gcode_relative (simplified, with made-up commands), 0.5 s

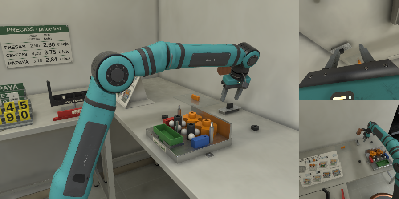R 792 326 111, -4 36 -93, -99 -12 0, 60. Camera 341 -631 446, 7 94 -32, 100 -9 -3

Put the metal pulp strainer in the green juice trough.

G91 G1 X41.7 Y59.8 Z-25.5 A-0.2 B0.2 C10.8 S59.9
